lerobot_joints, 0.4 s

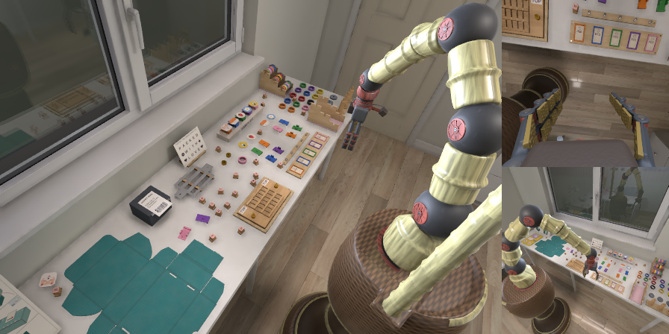R joints 34 16 27 98 -1 39 -62, 475 -307 267, -1 0 -100, 48 -88 0, 94. Torso joints 294. Base. Camera 21 688 1085, 50 -48 -72, -64 -77 7
{"j1.pos": 34.4, "j2.pos": 16.0, "j3.pos": 26.8, "j4.pos": 98.0, "j5.pos": -0.8, "j6.pos": 39.4, "j7.pos": -62.5, "grip.pos": 71, "t1.pos": 293.9, "forward.pos": 0.0, "left.pos": 0.0, "turn_left.pos": 0.0}

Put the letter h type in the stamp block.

{"j1.pos": 23.7, "j2.pos": 23.3, "j3.pos": 24.7, "j4.pos": 89.3, "j5.pos": 0.1, "j6.pos": 42.8, "j7.pos": -84.6, "grip.pos": 27, "t1.pos": 293.9, "forward.pos": 0.0, "left.pos": 0.0, "turn_left.pos": 0.0}
